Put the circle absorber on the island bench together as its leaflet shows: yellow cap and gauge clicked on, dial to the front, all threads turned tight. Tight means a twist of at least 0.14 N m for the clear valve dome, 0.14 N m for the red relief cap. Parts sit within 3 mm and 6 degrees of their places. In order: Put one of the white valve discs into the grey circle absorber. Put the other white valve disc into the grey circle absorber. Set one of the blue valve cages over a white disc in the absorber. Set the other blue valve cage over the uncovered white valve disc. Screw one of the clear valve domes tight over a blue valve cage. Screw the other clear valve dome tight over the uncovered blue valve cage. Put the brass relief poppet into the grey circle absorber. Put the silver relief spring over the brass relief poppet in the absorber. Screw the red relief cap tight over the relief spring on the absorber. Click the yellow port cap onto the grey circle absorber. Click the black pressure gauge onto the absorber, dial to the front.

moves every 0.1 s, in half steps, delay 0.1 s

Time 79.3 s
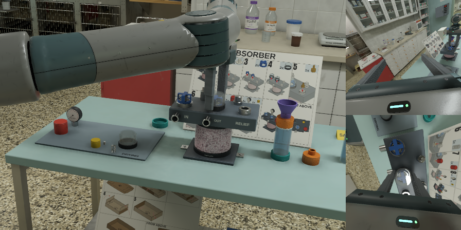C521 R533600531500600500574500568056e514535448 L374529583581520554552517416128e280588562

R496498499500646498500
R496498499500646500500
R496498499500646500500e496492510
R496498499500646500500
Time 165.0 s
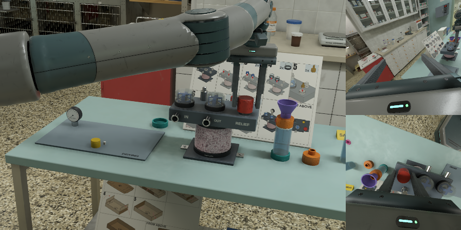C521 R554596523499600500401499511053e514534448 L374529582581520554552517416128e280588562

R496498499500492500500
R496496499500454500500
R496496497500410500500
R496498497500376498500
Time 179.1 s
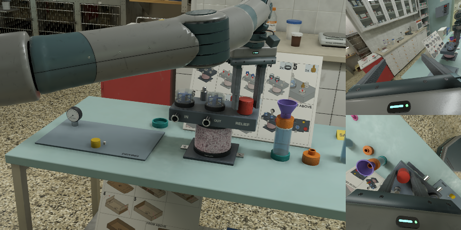C521 R554597523499600500411499454053e514534448 L374529583581520554552517416128e280588562

R498496500500348500500
R498498500500348500500
R496498499502348500500
R496498497502348500500
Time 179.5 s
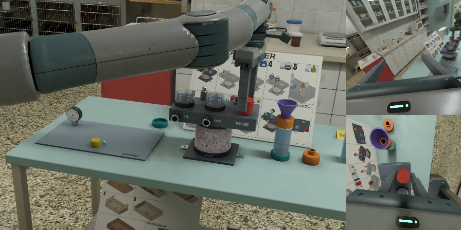C521 R554597523499600499474499403053e514535448 L374529583581520554552517416128e280588562

R496496497502348500500
R498496498500348500500
R498496500500348500500
R498498500500348500500
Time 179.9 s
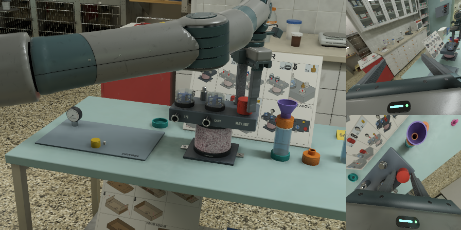C521 R554597523500600499554500416053e514536448 L374529583581520554552517416128e280588562

R496498499500348500500e497498508
R496498497502348500500
R496496497502348500500
R498496498502348500500
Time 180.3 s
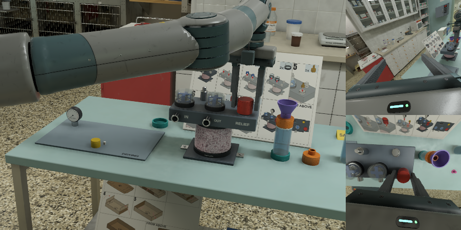C521 R554597523500600500599500484053e514536448 L374529583581520554552517416128e280588562

R498496498500348500500
R498498500500348500500
R498498500500348500500
R496498499500348500500
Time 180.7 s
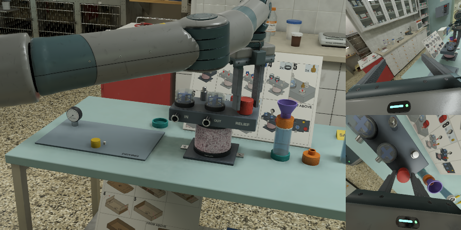C521 R554597523500600500578500562053e514536448 L374529583581520554552517416128e280588562

R496498497500348500500
R496496497500348500500
R498496498500348500500e496496510
R498496498500348500500
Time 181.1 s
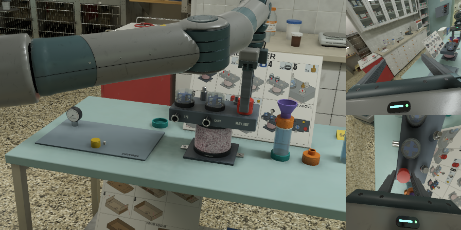C521 R554597523500600500506500600053e514537447 L374529583581520554552517416128e280588562

R498496498500350500500
R496498499500362500500
R496498499500380500500
R496498499500418500500
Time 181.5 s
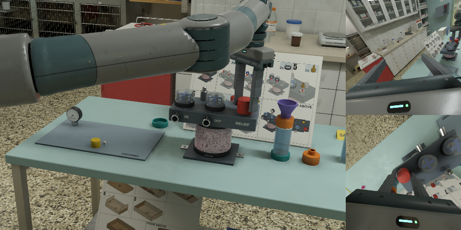C521 R554597523500600500441500581053e514537447 L374529583581520554552517416128e280588562

hold
R498496498500482500500
R498496498500494500482
hold
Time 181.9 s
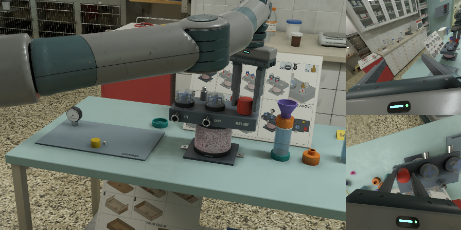C521 R554597523500600500421500561042e514537448 L374529583581520554552517416128e280588562

hold
hold
R498498498500508500492
R498498498500546500500
R498498498500590500500
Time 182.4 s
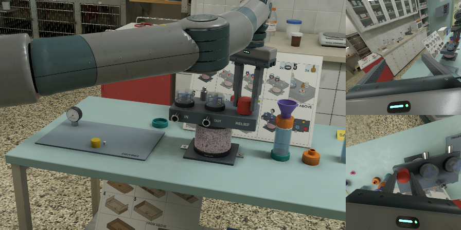C521 R554597523500600500425500566042e514537448 L374529583581520554552517416128e280588562

R498498498500624498500
R498498498500638498500
R498498498500644500500
R498498498500648500500e497494508
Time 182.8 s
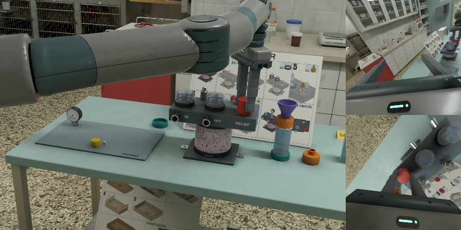C521 R554597524500600500485500599042e514537448 L374529583581520554552517416128e280588562

R498498498500648500500
R498498498500648500500
R498498498498648500500
R498498498498648500500
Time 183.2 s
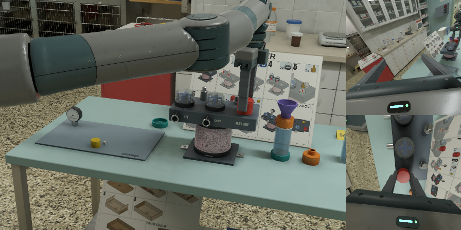C521 R554597524500600500562500579042e514536447 L374529583581520554552517416128e280588562

R499498496498650500500
R499498496498650500500
R499498496498650500500
R499498496498648500500
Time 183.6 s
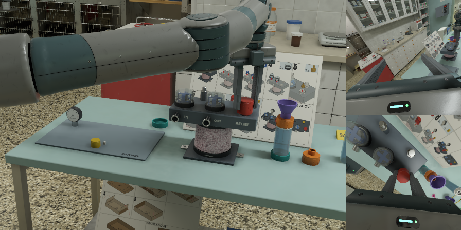C521 R554598524500600500600500508042e514536447 L374529583581520554552517416128e280588562

R499498496498648500500e494492511
R497498495500648500500
R497498495500648500500
R496498497500646500500
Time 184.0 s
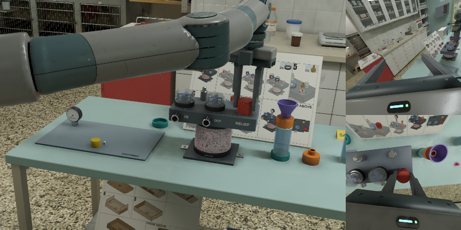C521 R554598524500600500575500434042e514535447 L374529583581520554552517416128e280588562

R496498497500636502500
R496498497500618502500
R496498497500580500500
R496498497500546500500
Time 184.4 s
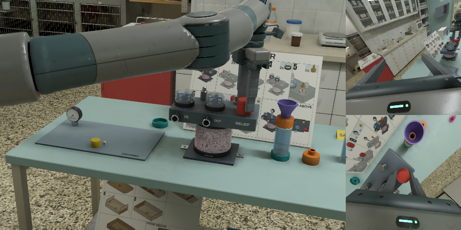C521 R554598524500600500523500403042e514535448 L374529583581520554552517416128e280588562

hold
hold
hold
hold
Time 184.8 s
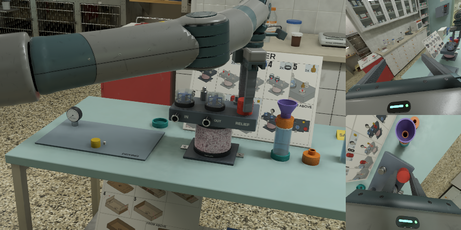C521 R554598524500600500511500401042e514535448 L374529583581520554552517416128e280588562

R498498498500502500513
hold
hold
hold
hold
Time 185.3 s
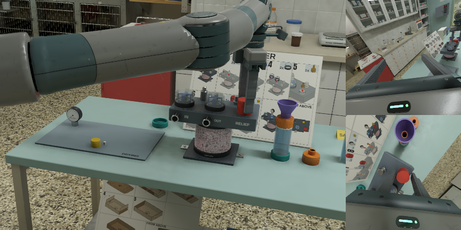C521 R554598523500600500510500401055e514535447 L374529583581520554552517416128e280588562

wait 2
R498476498
R496452497
R490424500500496498500
R477412503503490496491
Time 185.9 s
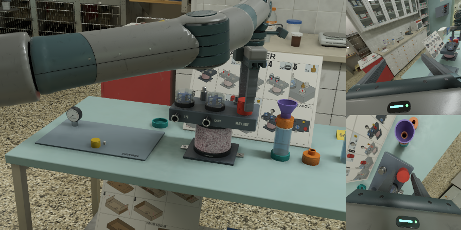C521 R554594523500600500510500401055e514533448 L374529583581520554552517416128e280588562

R442426507503482494500
R405452509505476493500
R376480513506472491500
R364496515506472491500e508496465
